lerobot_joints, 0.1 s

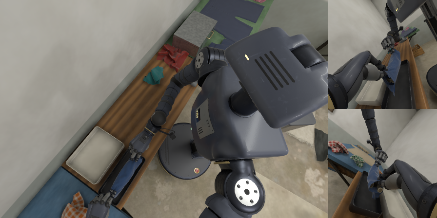R joints 12 21 -57 124 1 -35 21, 392 110 131, 41 53 -75, 45 60 66, 0, tips 14 40 125, 22 50 125, 4 50 126, -10 43 56, -22 42 51. L joints 85 49 -122 61 -2 89 57, 489 252 135, -18 -58 -79, 24 76 -61, 0, tips 16 -40 126, 23 -50 125, 8 -50 127, -10 -43 56, -22 -42 51. Torso joints 717. Base. Camera 308 159 876, -8 -37 -92, -100 5 7
{"right_j1.pos": 12.3, "right_j2.pos": 21.3, "right_j3.pos": -56.7, "right_j4.pos": 124.1, "right_j5.pos": 1.3, "right_j6.pos": -35.0, "right_j7.pos": 20.7, "right_grip.pos": 0, "right_thumb_x.pos": 13.7, "right_thumb_y.pos": 40.0, "right_thumb_z.pos": 125.3, "right_index_x.pos": 21.9, "right_index_y.pos": 49.6, "right_index_z.pos": 125.5, "right_middle_x.pos": 4.4, "right_middle_y.pos": 50.2, "right_middle_z.pos": 126.1, "right_ring_x.pos": -10.4, "right_ring_y.pos": 43.3, "right_ring_z.pos": 56.0, "right_little_x.pos": -22.0, "right_little_y.pos": 42.3, "right_little_z.pos": 50.8, "left_j1.pos": 85.3, "left_j2.pos": 48.7, "left_j3.pos": -122.0, "left_j4.pos": 61.3, "left_j5.pos": -1.7, "left_j6.pos": 88.9, "left_j7.pos": 56.7, "left_grip.pos": 0, "left_thumb_x.pos": 15.5, "left_thumb_y.pos": -39.5, "left_thumb_z.pos": 125.5, "left_index_x.pos": 23.0, "left_index_y.pos": -49.5, "left_index_z.pos": 125.4, "left_middle_x.pos": 8.2, "left_middle_y.pos": -49.8, "left_middle_z.pos": 126.8, "left_ring_x.pos": -10.2, "left_ring_y.pos": -43.2, "left_ring_z.pos": 56.0, "left_little_x.pos": -21.9, "left_little_y.pos": -41.8, "left_little_z.pos": 50.9, "t1.pos": 716.5, "forward.pos": 0.0, "left.pos": 0.0, "turn_left.pos": 0.0}

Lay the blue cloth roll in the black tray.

{"right_j1.pos": 11.8, "right_j2.pos": 19.6, "right_j3.pos": -57.2, "right_j4.pos": 122.8, "right_j5.pos": 0.4, "right_j6.pos": -35.2, "right_j7.pos": 20.6, "right_grip.pos": 0, "right_thumb_x.pos": 17.4, "right_thumb_y.pos": 66.5, "right_thumb_z.pos": 113.9, "right_index_x.pos": 19.5, "right_index_y.pos": 36.2, "right_index_z.pos": 119.7, "right_middle_x.pos": 5.0, "right_middle_y.pos": 37.6, "right_middle_z.pos": 119.0, "right_ring_x.pos": -10.6, "right_ring_y.pos": 43.6, "right_ring_z.pos": 56.0, "right_little_x.pos": -21.7, "right_little_y.pos": 42.3, "right_little_z.pos": 50.8, "left_j1.pos": 84.6, "left_j2.pos": 49.8, "left_j3.pos": -122.1, "left_j4.pos": 61.2, "left_j5.pos": -2.1, "left_j6.pos": 88.6, "left_j7.pos": 55.9, "left_grip.pos": 0, "left_thumb_x.pos": 18.1, "left_thumb_y.pos": -67.1, "left_thumb_z.pos": 113.1, "left_index_x.pos": 19.5, "left_index_y.pos": -35.8, "left_index_z.pos": 119.6, "left_middle_x.pos": 5.1, "left_middle_y.pos": -35.7, "left_middle_z.pos": 118.0, "left_ring_x.pos": -10.7, "left_ring_y.pos": -42.7, "left_ring_z.pos": 55.5, "left_little_x.pos": -21.1, "left_little_y.pos": -41.0, "left_little_z.pos": 51.8, "t1.pos": 716.5, "forward.pos": 0.0, "left.pos": 0.0, "turn_left.pos": 0.0}
